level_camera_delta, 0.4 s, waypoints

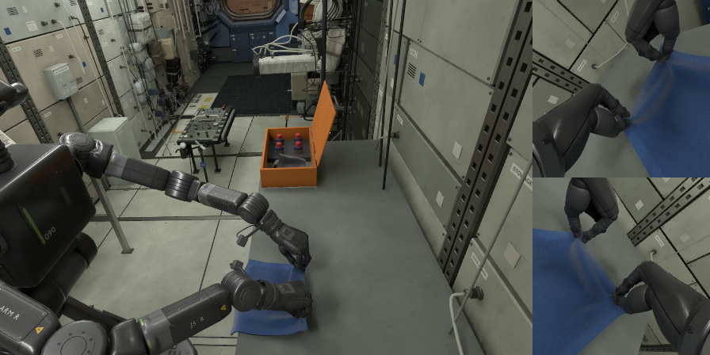R 33 736 485, 23 97 -2, 88 -20 43, 0, tips 14 37 125, 23 42 122, 8 49 126, -10 43 56, -22 42 51. L 45 735 636, 24 97 -1, -82 20 54, 0, tips 15 -34 125, 23 -49 125, 5 -50 126, -10 -43 56, -22 -42 51. Base. Camera 797, -4 55 84, 100 7 0

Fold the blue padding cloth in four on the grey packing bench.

R548504496500501492500t504525490i497495498m497487492r500499500l500500500 L547505497498499492499t503473490i497511496m500514493r500500500l501501500 B500500500
